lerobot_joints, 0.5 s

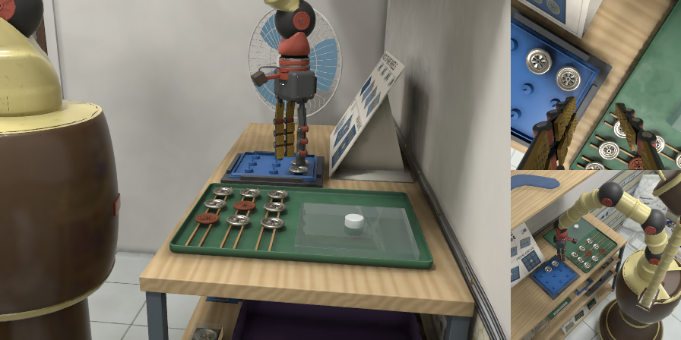R joints -11 18 38 91 1 32 -11, 564 103 84, 1 1 -100, 35 -94 -1, 58. Torso joints 257. Camera 394 -990 388, 8 95 -30, 100 -8 0
{"j1.pos": -10.6, "j2.pos": 18.2, "j3.pos": 38.2, "j4.pos": 91.1, "j5.pos": 1.0, "j6.pos": 31.8, "j7.pos": -10.7, "grip.pos": 44, "t1.pos": 257.2}

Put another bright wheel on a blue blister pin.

{"j1.pos": 0.7, "j2.pos": 13.9, "j3.pos": 41.1, "j4.pos": 97.1, "j5.pos": -0.1, "j6.pos": 27.3, "j7.pos": -10.9, "grip.pos": 44, "t1.pos": 257.3}
